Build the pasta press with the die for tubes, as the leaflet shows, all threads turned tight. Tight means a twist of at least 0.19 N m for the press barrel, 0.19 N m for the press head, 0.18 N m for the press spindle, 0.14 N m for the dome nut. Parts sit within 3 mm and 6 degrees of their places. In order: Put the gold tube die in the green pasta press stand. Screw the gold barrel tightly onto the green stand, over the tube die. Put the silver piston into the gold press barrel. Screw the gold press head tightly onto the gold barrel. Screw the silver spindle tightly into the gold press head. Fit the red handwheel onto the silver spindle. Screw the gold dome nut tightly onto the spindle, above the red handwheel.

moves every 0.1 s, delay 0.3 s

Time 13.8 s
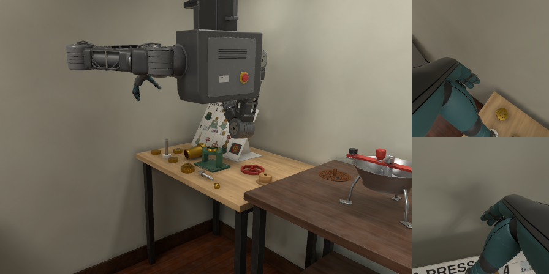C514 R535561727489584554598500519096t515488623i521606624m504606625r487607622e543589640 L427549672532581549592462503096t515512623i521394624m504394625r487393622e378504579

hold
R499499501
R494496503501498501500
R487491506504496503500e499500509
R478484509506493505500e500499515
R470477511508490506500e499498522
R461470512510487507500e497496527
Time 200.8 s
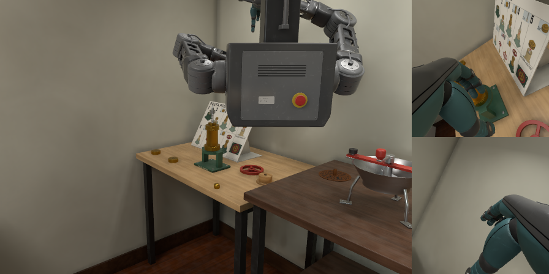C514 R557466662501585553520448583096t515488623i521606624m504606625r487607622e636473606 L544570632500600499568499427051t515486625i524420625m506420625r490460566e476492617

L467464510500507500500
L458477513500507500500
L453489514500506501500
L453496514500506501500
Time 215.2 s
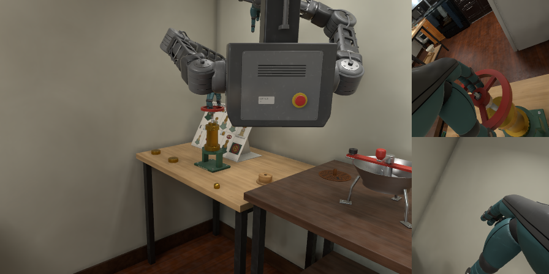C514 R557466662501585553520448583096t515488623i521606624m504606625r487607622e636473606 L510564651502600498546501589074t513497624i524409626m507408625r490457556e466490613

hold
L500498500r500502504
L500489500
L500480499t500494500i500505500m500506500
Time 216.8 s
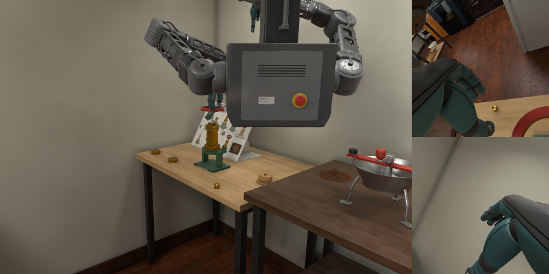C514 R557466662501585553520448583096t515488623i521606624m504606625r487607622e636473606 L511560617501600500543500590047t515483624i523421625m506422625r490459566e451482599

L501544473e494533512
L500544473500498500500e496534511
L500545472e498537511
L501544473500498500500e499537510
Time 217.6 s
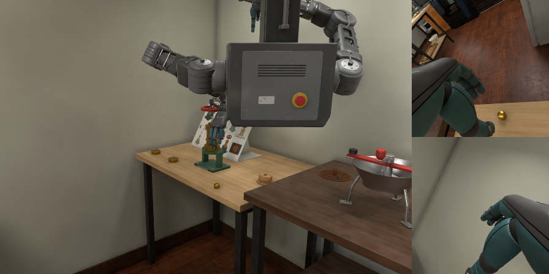C514 R557466662501585553520448583096t515488623i521606624m504606625r487607622e636473606 L511596589501600499538500592049t515485624i523421625m506421625r490460566e447505606

L500533488e500530499
L499524496e500524497
L500513500e498515497
L500504500e499506498
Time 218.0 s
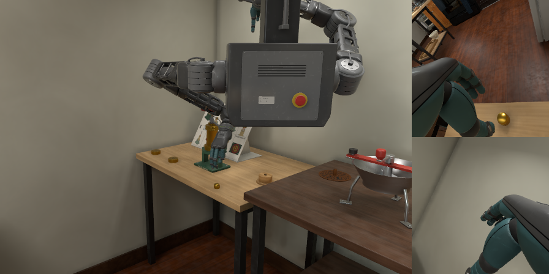C514 R557466662501585553520448583096t515488623i521606624m504606625r487607622e636473606 L512615579500600499536501593049t515485624i523421625m506421625r490460566e448524608

hold
hold
L500512501t500496500i500505500m500504500
L499524502t500493500i500503500m500503500r500500499
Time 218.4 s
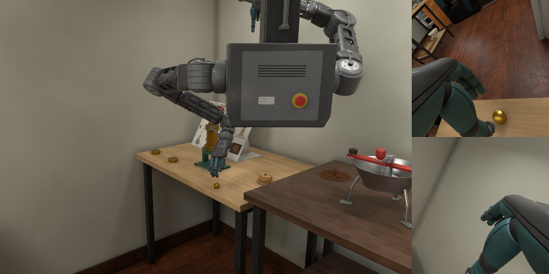C514 R557466662501585553520448583096t515488623i521606624m504606625r487607622e636473606 L512622578500600499536501593049t515485624i523421625m506421625r490460566e447530607

L500527502t500496500i500504500m500504500
L500523501t500492499i500504499m500503499e504517499
L500519501t500501500i500501500m500500501e500519495
L499516500m500500501e499515495
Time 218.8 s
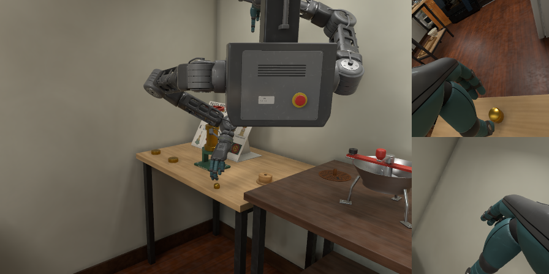C514 R557466662501585553520448583096t515488623i521606624m504606625r487607622e636472606 L512627578500600499536501593044t515482624i523424625m506424625r490460566e448533608

L500510500
hold
hold
Lt500495500i500506500m500507499
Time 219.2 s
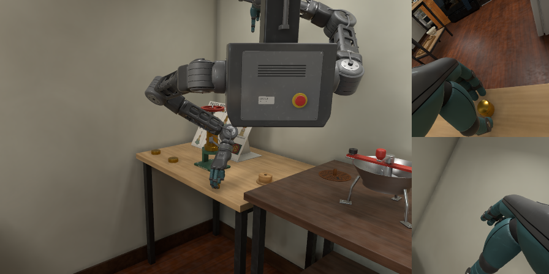C514 R557466662501585553520448583096t515488623i521606624m504606625r487607622e636473606 L512635578500600499536501593039t515479624i523426625m506425625r490460566e449540607

Lt500489500i500512500m500513499
Li500512500m500513500
Lt500490500i500505500m500505500
Lt500498500i500505500m500504500
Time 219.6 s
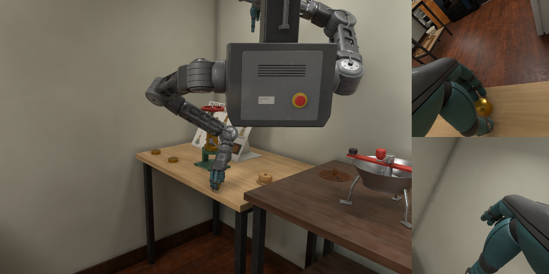C514 R557466662501585553520448583096t515488623i521606624m504606625r487607622e636473606 L512636578500600499536500593036t515479624i523428625m506428625r490460566e450541607

Lt501494498i499505498m500503498
Lt502486495i499510497m500508496r500500497
Lt503476491i498512495m499511494
L500499500m499509496r500500497
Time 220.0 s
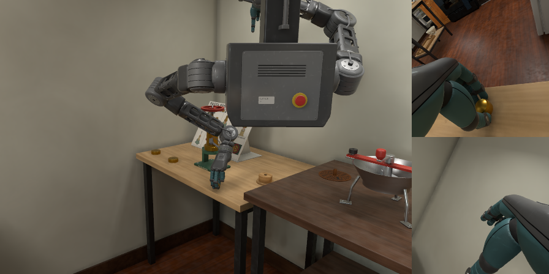C514 R557466662501585553520448583096t515488623i521606624m504606625r487607622e636473606 L512636578500600499536500593020t515471624i524436626m506437626r490460566e450541607

L500492500i498513496m499510496r500500497
L500485501i498514496
L499483501r500500497
L499484500r500499497
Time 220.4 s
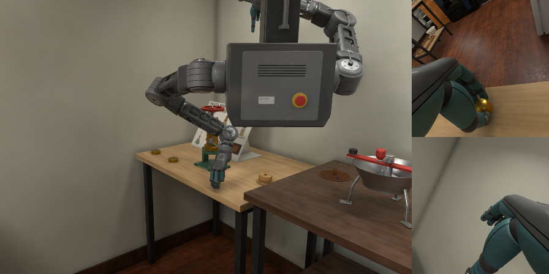C514 R557466662501585553520448583096t515488623i521606624m504606625r487607622e636473606 L512636578500600499536501593016t515469623i524437625m505439624r490460562e450541607

L500490499
hold
Li497514495r500499498
hold
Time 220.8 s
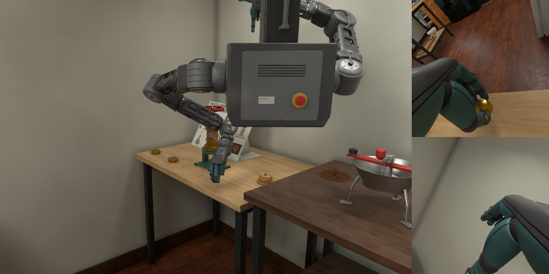C514 R557466662501585553520448583096t515488623i521606624m504606625r487607622e636473606 L511629578500600499536500593016t515469623i525437626m505440624r490459559e447537606

L500497501
L500485503500498500500t502479493r500499499
L500472507500496500500
L498461513500492500500
L498454519500488500500
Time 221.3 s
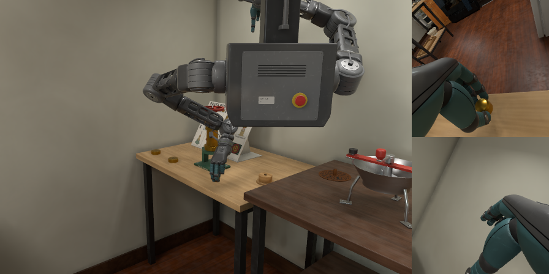C514 R557466662501585553520448583096t515488623i521606624m504606625r487607622e636473606 L512628579500600499536500593016t515469623i524437626m505440624r490458556e447537606

L498451522499486501500
L499450522499486501500
L499450522499486500500e485476486
L499451522499485500500e488477486
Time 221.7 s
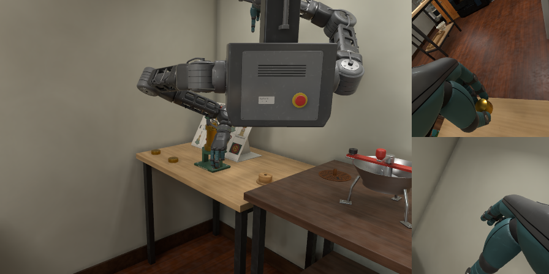C514 R557466662501585553520448583096t515488623i521606624m504606625r487607622e636473606 L511613584501600500525500597016t515469623i524437625m505440624r490457556e440528602

L499451523500485500500e489480486
L499451523500486500500t501478492m501509497e492482488
L498450523499486501500
L499450524499486501500
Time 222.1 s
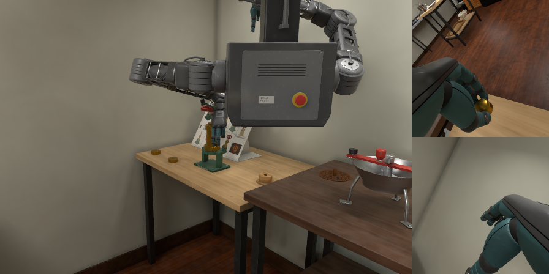C514 R557466662501585553520448583096t515488623i521606624m504606625r487607622e636472606 L511591593500600499504501600016t515469624i524437625m505440624r490457556e434518595

L499452525500486500500
L498455528500485500500
L498462536499484500500
L498469544499484500500e508487507
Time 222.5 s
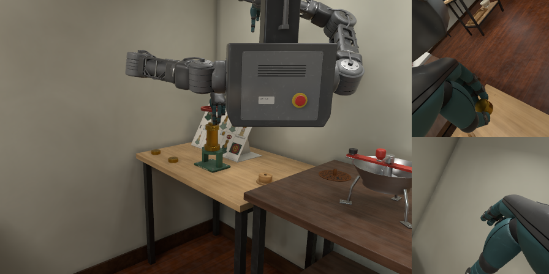C514 R557466662501585553520448583096t515488623i521606624m504606625r487607622e636473606 L510569604500600498482502598016t514469623i524437625m506439625r490457556e431511591

L497481550500484501500t504478493i497515495
L497491553500484501500
L497497553500486501500
L498501549500488500500
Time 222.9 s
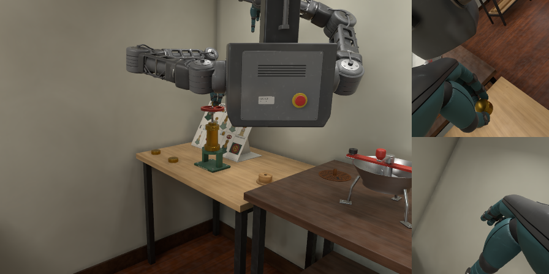C514 R557466662501585553520448583096t515488623i521606624m504606625r487607622e636473606 L509552619501600497460503592016t514469623i524437625m506439625r490457556e432506591

L498509535500491500500
L499516519501495501500
L499516507501498501500t504480493i498512495m499507496
L500512502t503485495i499510496m500505497
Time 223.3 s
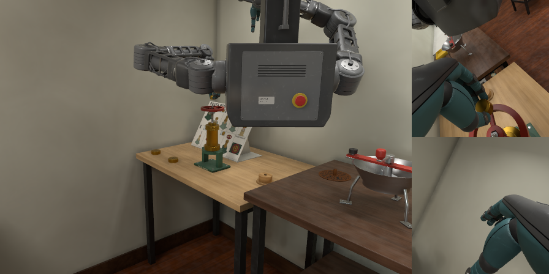C514 R557466662501585553520448583096t515488623i521606624m504606625r487607622e636473606 L508550641500600496441503581016t514470624i523438626m506440625r490457556e439505599

hold
L500502500m500505498
hold
hold
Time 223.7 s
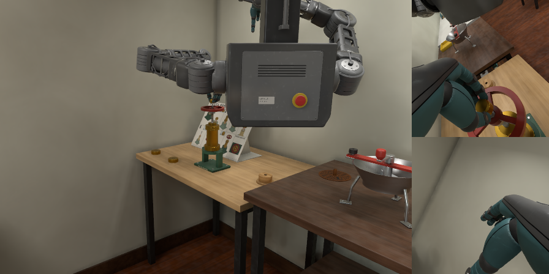C514 R557466662501585553520448583096t515488623i521606624m504606625r487607622e636473606 L508556646500600497437502578016t515470624i523437625m506440624r490457556e440507601

L500502500501500499500
L501503501503500499500
L501503501
L501503500
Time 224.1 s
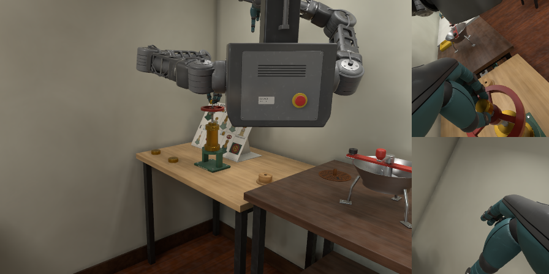C514 R557466662501585553520448583096t515488623i521606624m504606625r487607622e636473606 L508556646500600497437502578017t515470624i524437625m506439625r490457556e440507601

L500504500
L500504500
L500503500
L500503500
